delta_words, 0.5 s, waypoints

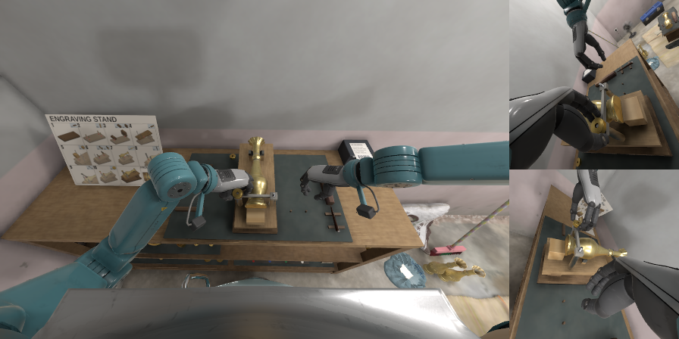R 172 442 254, 0 100 0, -76 -1 65, 16, tips 16 31 124, 24 62 125, 7 62 125. L -50 436 250, 0 98 17, -87 9 -49, 33, tips 15 -23 125, 24 -70 125, 6 -71 126. Base. Head 0 52. Camera 644, 0 79 61, 100 0 0

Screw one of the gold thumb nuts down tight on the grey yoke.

R right 0 open 1t500499500i500500500m500500500 L right 2 ccw 1 close 13t500494500i500506500m500506500 B500500500
